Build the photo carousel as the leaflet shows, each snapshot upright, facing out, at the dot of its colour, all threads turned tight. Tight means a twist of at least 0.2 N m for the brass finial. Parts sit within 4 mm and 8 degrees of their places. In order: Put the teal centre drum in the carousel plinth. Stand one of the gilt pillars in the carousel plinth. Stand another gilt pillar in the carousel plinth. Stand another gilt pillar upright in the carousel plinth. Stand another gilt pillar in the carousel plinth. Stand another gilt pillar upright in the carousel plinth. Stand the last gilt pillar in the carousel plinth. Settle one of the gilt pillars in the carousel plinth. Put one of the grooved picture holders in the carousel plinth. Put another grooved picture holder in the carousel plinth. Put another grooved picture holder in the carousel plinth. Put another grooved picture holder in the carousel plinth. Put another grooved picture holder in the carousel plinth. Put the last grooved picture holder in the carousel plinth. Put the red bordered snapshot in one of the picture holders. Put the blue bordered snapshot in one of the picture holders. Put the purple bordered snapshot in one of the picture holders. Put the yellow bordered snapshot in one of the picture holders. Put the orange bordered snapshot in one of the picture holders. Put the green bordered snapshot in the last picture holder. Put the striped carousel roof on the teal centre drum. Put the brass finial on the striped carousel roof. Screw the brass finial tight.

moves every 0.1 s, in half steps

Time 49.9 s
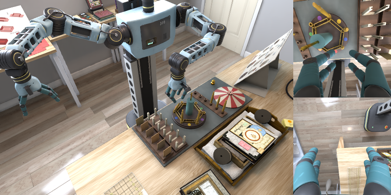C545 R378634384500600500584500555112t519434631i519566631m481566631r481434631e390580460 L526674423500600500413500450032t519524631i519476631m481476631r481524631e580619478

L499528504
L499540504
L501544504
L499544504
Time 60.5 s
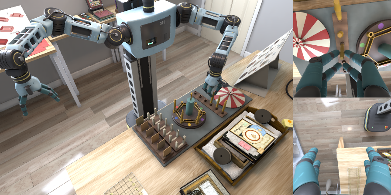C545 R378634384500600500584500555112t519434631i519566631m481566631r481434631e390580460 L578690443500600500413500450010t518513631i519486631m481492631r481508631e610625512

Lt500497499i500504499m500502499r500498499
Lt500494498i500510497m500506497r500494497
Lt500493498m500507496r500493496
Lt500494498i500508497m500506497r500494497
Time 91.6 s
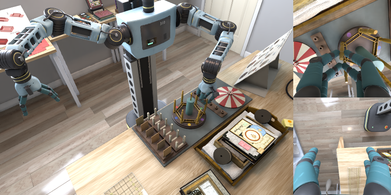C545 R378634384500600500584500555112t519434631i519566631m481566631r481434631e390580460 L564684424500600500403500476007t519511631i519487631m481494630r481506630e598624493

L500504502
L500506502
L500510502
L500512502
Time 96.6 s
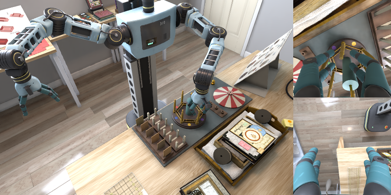C545 R378634384500600500584500555112t519434631i519566631m481566631r481434631e390580460 L553686409500600500401500483035t519526631i519474632m481475631r481526631e582624480

hold
L501500502
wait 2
Lt500494500i500506500m500506500r500494500
hold
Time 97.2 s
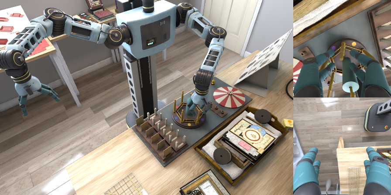C545 R378634384500600500584500555112t519434631i519566631m481566631r481434631e390580460 L553687409500600500401500483034t519525631i519475632m481475631r481525631e582625480

Li500506500m500506500
Lt500494500i500506500m500506500r500494500
Lt500494500i500506500m500506500r500494500
Lt500494500i500506500m500506500
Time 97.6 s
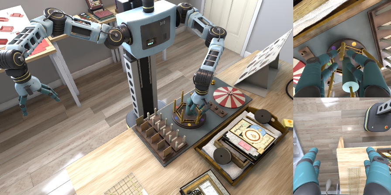C545 R378634384500600500584500555112t519434631i519566631m481566631r481434631e390580460 L553687409500600500401500483018t519517631i519482632m481483631r481518631e582625480

Lt500494500i500506500m500506500r500494500
Lt500494500i500506500m500506500r500494500
Lt500494500i500506500m500506500r500494500
Lt500500499i500501500m500506500r500494500
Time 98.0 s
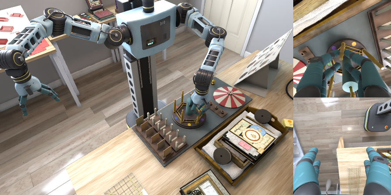C545 R378634384500600500584500555112t519434631i519566631m481566631r481434631e390580460 L553687409500600500401500483009t519511632i519486632m481489632r481512631e582625480

Li500501499m500506500r500494500
Lr500494500
Lt500496499i500507498m500503499r500497499
Lt500492498i500511496m500507496r500494496
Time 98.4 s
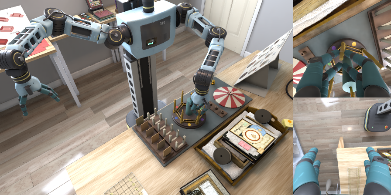C545 R378634384500600500584500555112t519434631i519566631m481566631r481434631e390580460 L553687409500600500401500483009t519512631i519487632m481493632r481507632e582625480

Li500512496m500508495r500493496
Li500511496
hold
hold
L496498499
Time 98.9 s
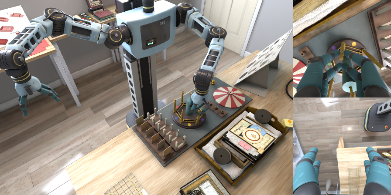C545 R378634384500600500584500555112t519434631i519566631m481566631r481434631e390580460 L553687409500600500401500483007t519511631i519488632m481495630r481507631e582625480

L495498497
L495498497
L496498499
hold
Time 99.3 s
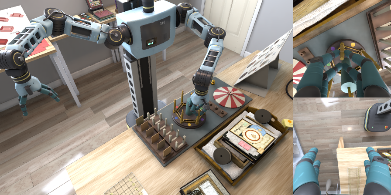C545 R378635384500600500584500555112t519434631i519566631m481566631r481434631e390580460 L552687408500600500402500483007t519511631i519488632m481495630r481507631e580624479

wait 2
Lt500497499i500505499m500503499r500497499
Lt500499500i500499500m500501500r500501500
Lt500502500i500498500m500498500r500502500
Lt500504500i500496500m500496500r500504500
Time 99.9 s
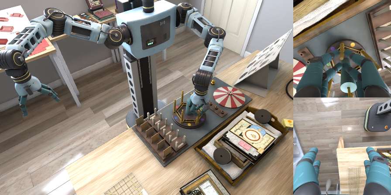C545 R378634384500600500584500555112t519434631i519566631m481566631r481434631e390580460 L552687408500600500401500483011t519513632i519486632m481493631r481509631e580624479

Lt500510499i500491499m500488500r500511500
Li500493499m500488500
Lt500505500i500496499m500490500r500509500
hold
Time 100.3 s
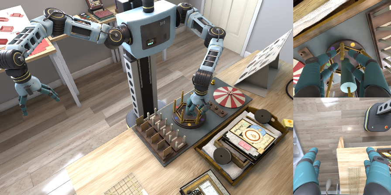C545 R378634384500600500584500555112t519434631i519566631m481566631r481434631e390580460 L552687408500600500401500483026t519521631i519479631m481482631r481519631e580624479

Lt500499500
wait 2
Rt500512500i500488500m500488500r500512500 L501478502t500506500i500495500m500493500r500506500
L501454502t500506500
Rt500511500i500489500m500489500r500511500 L503428505i500495500
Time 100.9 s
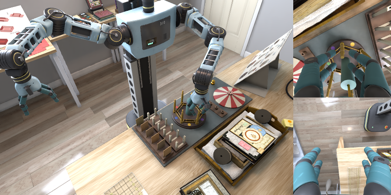C545 R378634384500600500584500555098t519443632i519558632m481558632r481442632e390580460 L552684408500600500401500483031t519524631i519476631m481476631r481523631e581623479

Rt500510499i500490499m500490499r500510499 L510416511
Rt500511500i500490500m500490500r500510500 L525424523
Rt500511500i500489500m500489500r500511500 L546442537
Rt500512500i500489500m500489500r500511500 L571464555
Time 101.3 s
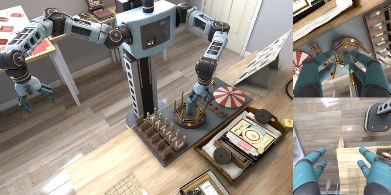C545 R378635384500600500584500555075t519455631i519547631m481547631r481453631e390580460 L555671411500600499401500483036t519526631i519474631m481474631r481526631e586618482

Rt500512500i500489500m500489500r500511500 L589480570
Rt500512500i500489500m500489500r500511500 L603490580
Rt500512500i500489500m500489500r500511500 L608494585
Rt500512500i500488500m500488500r500512500 L608494585
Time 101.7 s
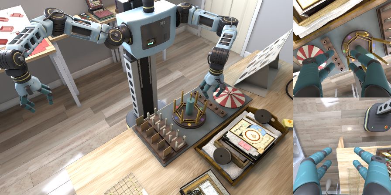C545 R378634384500600500584500555048t519470631i519534632m481534632r481466632e390580460 L571668422500600499401500483036t519526631i519474631m481474631r481526631e600617494

Rt500513500i500488500m500488500r500512500 L608494585
Rt500506500i500487500m500487500r500513500 L608494585
Rt500506500i500494500m500494500r500506500 L610494586
Ri500494500m500494500r500506500 L610494586
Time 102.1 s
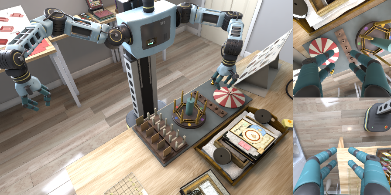C545 R378634384500600500584500555024t519480631i519521632m481521632r481479632e390580460 L589667436500600499401500483036t519526631i519474631m481474631r481526631e610617511

Rt500505499i500495498m500495498r500505498 L609494583
Rt500510497i500485495m500485495r500515495 L602496579
Rt500499500i500498500m500498500r500502500 L589498570
Rt500497501 L567506554
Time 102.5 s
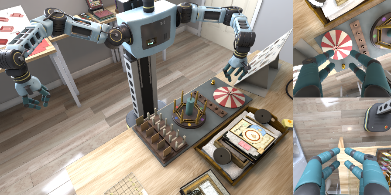C545 R378634384500600500584500555008t519488630i519512629m481512629r481488629e390580460 L607667449500600499401500483036t519526631i519474631m481474631r481526631e615616526

L544514536
L524514519
L510510509
hold
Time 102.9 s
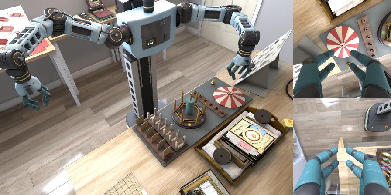C545 R378634384500600500584500555017t519483631i519517631m481517631r481483631e390580459 L613669454500600500401500483036t519526631i519474631m481474631r481526631e616617531

hold
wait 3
R501498504
R500496506
hold
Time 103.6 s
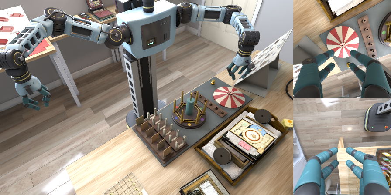C545 R378634384500600500584500555018t519483631i519517631m481517631r481483631e390580460 L613669454500600500401500483036t519526631i519474631m481474631r481526631e616617531

hold
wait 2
R503504503
R518526503505494497500
R547568502510484492500e486536482
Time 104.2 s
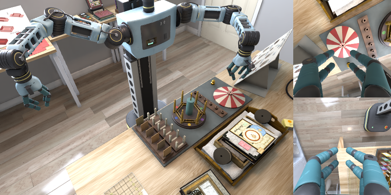C545 R379635384500600501583499555018t519483631i519517631m481517631r481483631e390580460 L613669454500600500401500483036t519526631i519474631m481474631r481526631e616617531

R593614501518472486500e478566465
R648652501523456481500e477596445
R707668507526438478500e488612427
R763660520522418479500e508618403
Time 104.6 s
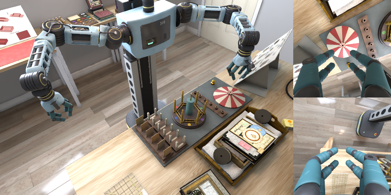C545 R400658385508599515568484572018t519483631i519517631m481517631r481483631e386594452 L612669454500600500401500483036t519526631i519474631m481474631r481526631e616617531

R805630541513402481500e531616388
R826586564500390484500e558602377
R818542589489384485500e582582374 Le502500500
R786508610479384486500e599558379
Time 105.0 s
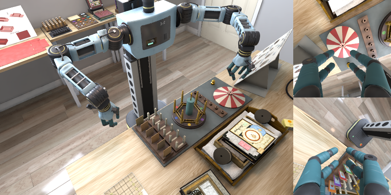C545 R452677393504597523513476596018t519483631i519517631m481517631r481483631e394612432 L613669454500600500401500483036t519526631i519474631m481474631r481526631e616617531

R738486620472390489500e607526395 Le502494499
R683474617467402492500e603504413
R629474601468420494500e591484432
R583478579477442494500e569482456
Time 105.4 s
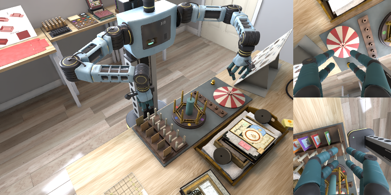C545 R487674412499600507455494589018t519483631i519517631m481517631r481483631e412615416 L613669454500600500401500483036t519526631i519474631m481474631r481526631e616616531

R545488551486464497500
hold
R504498509499494498500
R500498502
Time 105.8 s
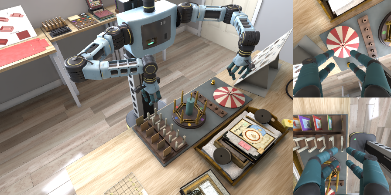C545 R493673418499600500441500581018t519483631i519517631m481517631r481483631e417613413 L613669454500600500401500483036t519526631i519474631m481474631r481526631e616616531

hold
hold
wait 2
R498500500
R496500499
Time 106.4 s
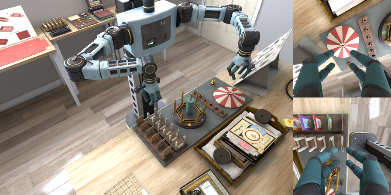C545 R493672418500600500441500581018t519483631i519517631m481517631r481483631e417614413 L613669454500600500401500483036t519526631i519474631m481474631r481526631e616616531

hold
R498500501
hold
hold
R500516502
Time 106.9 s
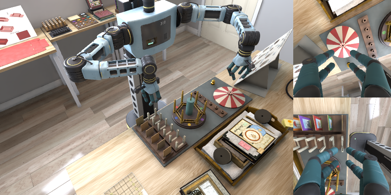C545 R493673418500600500441500581018t519483631i519517631m481517631r481483631e417614413 L613669454500600500401500483036t519526631i519474631m481474631r481526631e616616531

R500534502
R500558502
R498568501
R498566501
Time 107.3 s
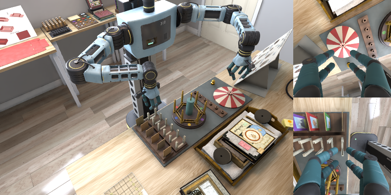C545 R493682417500600500441499581018t519483631i519517631m481517631r481483631e417616413 L613669454500600500401500483036t519526631i519474631m481474631r481526631e616616531

R498552501
R498530501
hold
hold
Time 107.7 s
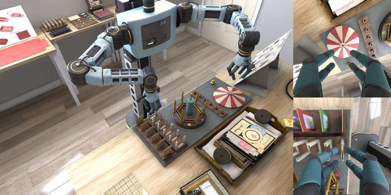C545 R493688417500600500441500581018t519483631i519517631m481517631r481483631e418619413 L613669454500600500401500483036t519526631i519474631m481474631r481526631e616616531

R500500502
R500500502
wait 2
R498510501
R495522503
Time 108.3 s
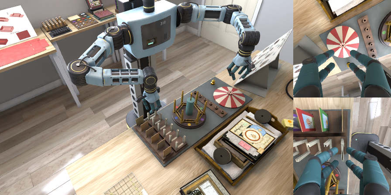C545 R493689418500600500441500581018t519483631i519517631m481517631r481483631e418619413 L613669454500600500401500483036t519526631i519474631m481474631r481526631e616616531

R495530503
R498528501
hold
R500508502
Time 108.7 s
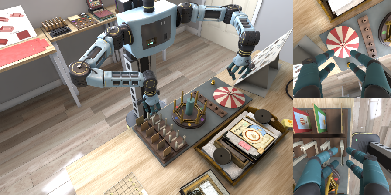C545 R493693418500600500441500581018t519483631i519517631m481517631r481483631e418620413 L613669454500600500401500483036t519526631i519474631m481474631r481526631e616616531

hold
hold
hold
Rt500506500i500495500m500495500r500505500
hold
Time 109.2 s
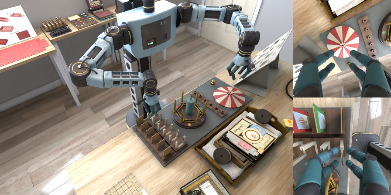C545 R493693418500600500441500581014t519485631i519515631m481515631r481485631e418620413 L613669454500600500401500483036t519526631i519474631m481474631r481526631e616616531

Rt500506500i500494500m500494500r500506500
Rt500506500i500494500m500494500r500506500
Rt500506500i500494500m500495500r500506500
Rt500501500i500499500m500499500r500503500
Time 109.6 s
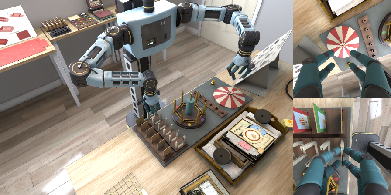C545 R493693418500600500441500581004t519490632i519511632m481511632r481490632e418620413 L613669454500600500401500483036t519526631i519474631m481474631r481526631e616616531

Rt500504497i500494497m500494497r500505497
Rt500506496i500490495m500490495r500508495
Rr500508496
hold
R498496501m500492497
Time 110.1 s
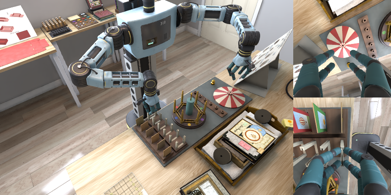C545 R493693418500600500441500581003t519491631i519510631m481510631r481490631e418620413 L613669454500600500401500483036t519526631i519474631m481474631r481526631e616616531

R498490501i500492497
R500486500
R500482500
R500484502
